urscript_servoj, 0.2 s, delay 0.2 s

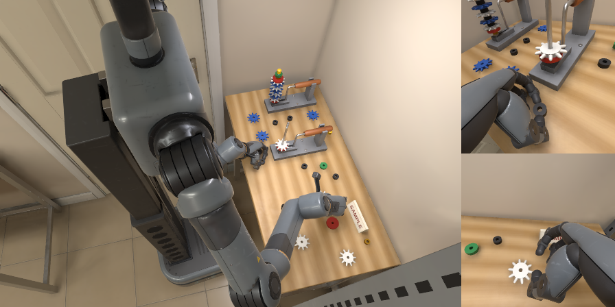R joints 10 52 -59 94 0 -33 112, 501 -210 76, 7 45 -89, 89 -43 -15, 14, tips 17 25 107, 26 67 109, 6 44 75, -13 40 67. L joints -10 15 -60 79 -45 -59 140, 353 38 -1, 25 -34 -91, -64 -76 11, 9, tips 18 -27 108, 25 -62 109, 6 -44 75, -13 -40 67. Torso joints 933. Base. Camera 72 -495 1129, 13 47 -87, 95 -30 -2
servoj([0.1755, 0.9115, -1.0250, 1.6424, -0.0065, -0.5757, 1.9621]) # right
rq_move(218) # right
set_thumb([0.017, 0.025, 0.107]) # right
set_index([0.026, 0.067, 0.109]) # right
set_middle([0.006, 0.044, 0.075]) # right
set_ring([-0.013, 0.040, 0.067]) # right
servoj([-0.1811, 0.2611, -1.0462, 1.3874, -0.7816, -1.0374, 2.4411]) # left
rq_move(230) # left
set_thumb([0.018, -0.027, 0.108]) # left
set_index([0.025, -0.062, 0.109]) # left
set_middle([0.006, -0.044, 0.075]) # left
set_ring([-0.013, -0.040, 0.067]) # left
set_torso([0.933])
set_base([0.000, 0.000, 0.0000])

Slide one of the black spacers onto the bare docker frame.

servoj([0.1750, 0.9124, -1.0247, 1.6447, -0.0069, -0.5771, 1.9625]) # right
set_index([0.026, 0.068, 0.109]) # right
set_middle([0.006, 0.044, 0.074]) # right
set_ring([-0.013, 0.040, 0.066]) # right
servoj([-0.1950, 0.2767, -1.0448, 1.4568, -0.7642, -1.0711, 2.4000]) # left
rq_move(245) # left
set_thumb([0.018, -0.031, 0.106]) # left
set_index([0.025, -0.059, 0.107]) # left
set_middle([0.006, -0.044, 0.072]) # left
set_ring([-0.013, -0.040, 0.064]) # left
set_base([0.000, 0.000, -0.0004])
